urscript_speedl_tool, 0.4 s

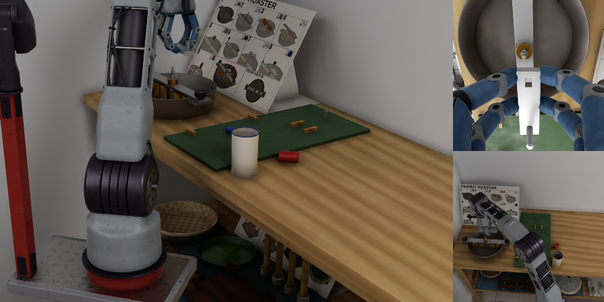R -118 481 1873, 2 100 1, 82 -2 57, 17, tips 18 -16 145, 18 17 145, -18 17 145, -18 -16 145. Camera 656, 1 38 92, 100 -2 0

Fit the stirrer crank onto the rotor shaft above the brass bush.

speedl(in_tool([0.019, -0.011, 0.014, 0.00, 0.00, 0.00]), a=5)
rq_move(250)
set_thumb([0.000, 0.000, 0.000])
set_index([0.000, 0.000, 0.000])
set_middle([0.000, 0.000, 0.000])
set_ring([0.000, 0.000, 0.000])
